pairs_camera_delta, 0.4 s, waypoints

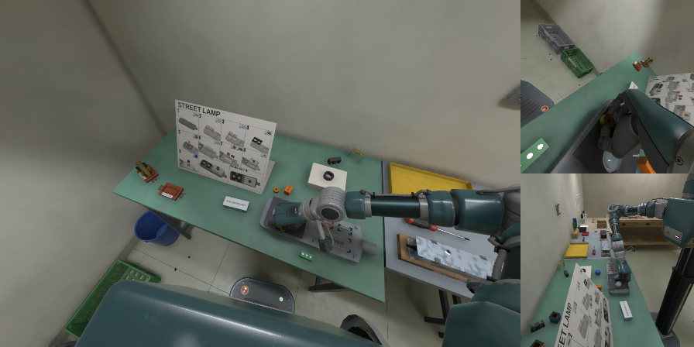R 81 189 615, -1 55 84, -99 -9 4, 10, tips 17 29 107, 18 64 108, 6 45 63, -10 43 56, -22 42 51. Base. Camera 1511, 0 -57 -82

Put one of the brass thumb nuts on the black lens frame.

position x=+0 y=+0 z=+0 rotation rx=-0.9 ry=+0.2 rz=+0.0 grip=+3 thumb thumb_x=-10 thumb_y=-1 thumb_z=+0 index index_x=+9 index_y=+3 index_z=+0 middle middle_x=+0 middle_y=+0 middle_z=+3 ring ring_x=+0 ring_y=-1 ring_z=+3 little little_x=+1 little_y=-1 little_z=+3 | base forward=+0 left=+0 turn_left=-0.1
